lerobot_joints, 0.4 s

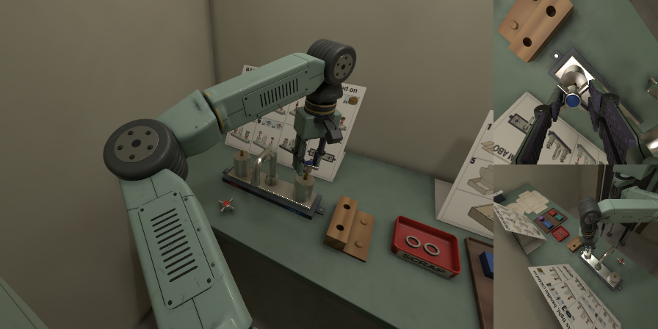R joints -68 106 75 97 72 103 103, 698 148 150, 0 0 -100, -71 71 0, 36. Torso joints 583. Base. Head 31 40. Camera 229 44 523, 66 40 -64, 52 -86 0
{"j1.pos": -68.2, "j2.pos": 105.8, "j3.pos": 75.2, "j4.pos": 96.5, "j5.pos": 72.1, "j6.pos": 102.6, "j7.pos": 102.7, "grip.pos": 30, "t1.pos": 583.1, "forward.pos": 0.0, "left.pos": 0.0, "turn_left.pos": 0.0, "pan.pos": 31.2, "tilt.pos": 39.6}

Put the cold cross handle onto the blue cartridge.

{"j1.pos": -68.3, "j2.pos": 105.5, "j3.pos": 75.4, "j4.pos": 97.0, "j5.pos": 72.4, "j6.pos": 102.2, "j7.pos": 102.5, "grip.pos": 18, "t1.pos": 583.1, "forward.pos": 0.1, "left.pos": 0.1, "turn_left.pos": 0.0, "pan.pos": 31.1, "tilt.pos": 39.6}
